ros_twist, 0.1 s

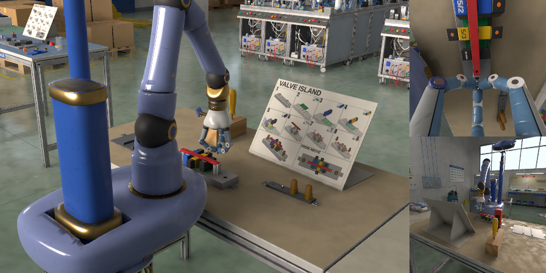R 361 53 105, 1 -1 -100, 83 -55 1, 5, tips 0 -11 132, 9 5 132, -9 5 132. Base. Camera -710 -935 716, 67 65 -36, 70 -71 0

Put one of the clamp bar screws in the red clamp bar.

twist: {linear: {x: -0.002, y: 0.005, z: -0.069}, angular: {x: 0.00, y: 0.00, z: 0.00}}
gripper: {position: 0.000}
thumb: {thumb_x: 0.000, thumb_y: 0.000, thumb_z: 0.000}
index: {index_x: 0.000, index_y: 0.000, index_z: 0.000}
middle: {middle_x: 0.000, middle_y: 0.000, middle_z: 0.000}
cmd_vel: {linear: {x: 0.000, y: 0.000}, angular: {z: 0.00}}
